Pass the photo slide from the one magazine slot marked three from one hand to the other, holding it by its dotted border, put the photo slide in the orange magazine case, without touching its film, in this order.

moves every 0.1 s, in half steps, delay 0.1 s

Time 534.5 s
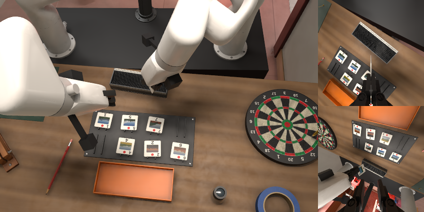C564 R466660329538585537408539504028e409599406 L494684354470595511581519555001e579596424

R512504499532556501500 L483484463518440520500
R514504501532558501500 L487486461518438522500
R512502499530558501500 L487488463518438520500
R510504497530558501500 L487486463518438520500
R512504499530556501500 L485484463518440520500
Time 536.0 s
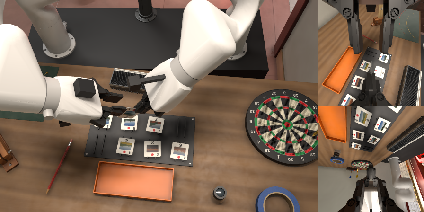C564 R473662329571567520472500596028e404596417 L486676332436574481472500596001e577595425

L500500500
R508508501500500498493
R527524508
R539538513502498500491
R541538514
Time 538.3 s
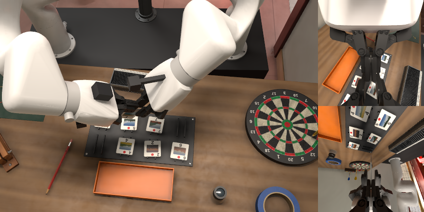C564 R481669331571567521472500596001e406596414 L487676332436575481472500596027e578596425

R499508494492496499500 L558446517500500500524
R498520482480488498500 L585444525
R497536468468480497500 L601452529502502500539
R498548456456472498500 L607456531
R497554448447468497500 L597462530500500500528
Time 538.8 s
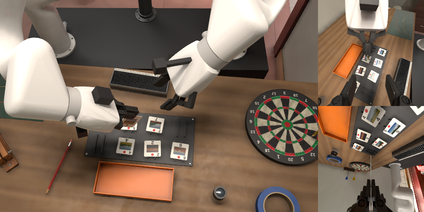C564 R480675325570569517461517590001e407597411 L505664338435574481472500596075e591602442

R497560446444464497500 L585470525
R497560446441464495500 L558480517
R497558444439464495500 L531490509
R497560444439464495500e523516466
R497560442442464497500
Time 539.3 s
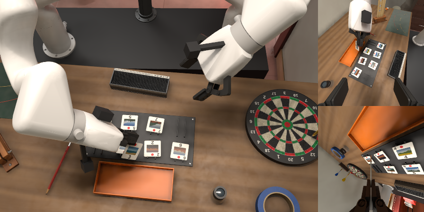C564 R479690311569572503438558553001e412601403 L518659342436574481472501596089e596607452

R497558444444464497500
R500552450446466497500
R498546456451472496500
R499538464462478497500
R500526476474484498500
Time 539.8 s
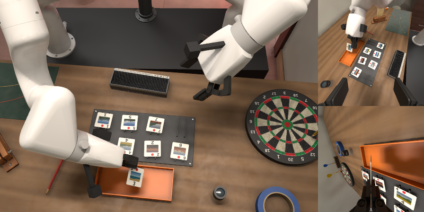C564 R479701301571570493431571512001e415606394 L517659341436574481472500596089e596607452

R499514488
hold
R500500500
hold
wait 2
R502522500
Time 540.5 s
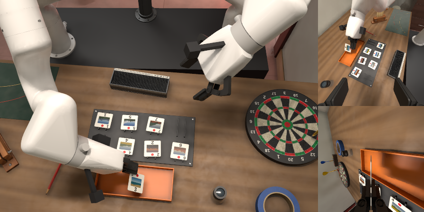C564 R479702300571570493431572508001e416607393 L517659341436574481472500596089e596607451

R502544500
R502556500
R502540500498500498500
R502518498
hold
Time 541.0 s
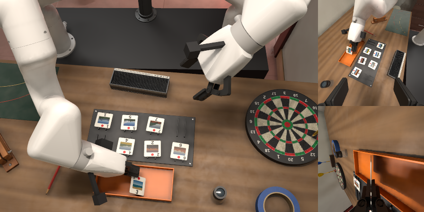C564 R480711300572569492431572507001e417610388 L517659341436574481472500596089e596607452

hold
hold
R500500500
R500500500500500500520
hold
hold
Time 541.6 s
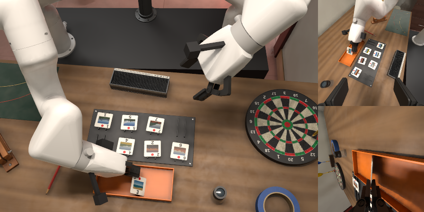C564 R480711300572569492431572507018e417610388 L517659341436574481472500596089e596607452

hold
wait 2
R496504500
R488508501
R478510502
R468506503
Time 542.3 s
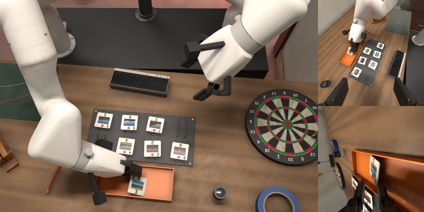C564 R478713300572569492431572507026e417610388 L517659341436574481472500596089e596607452

R468490503
R470468503
R476444502500500500525
R474424502
R472416502502500500540
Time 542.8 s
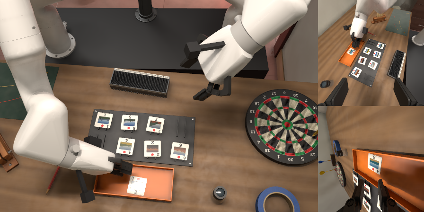C564 R471704300572569492431572507046e413605393 L517659341436574481472500596089e596607451

R474416502502500500529
R478424502502498500524
R482436504500498500500
R488456501
R494478501
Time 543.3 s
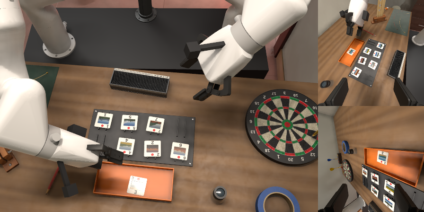C564 R466687301572569492431572507089e409601401 L517659341436574481472500596089e596607451

R498494500
hold
R500500500
hold
hold
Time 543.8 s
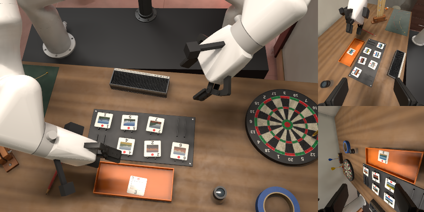C564 R466686301572569492431572507089e408601401 L517659341436574481472500596089e596607452

hold
hold
hold
hold
hold
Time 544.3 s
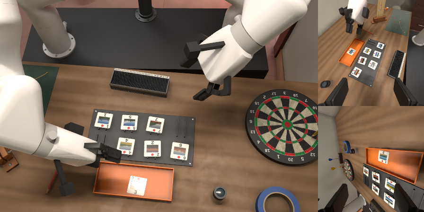C564 R466686301572569492431572507089e408601401 L517659341436574481472500596089e596607452

done
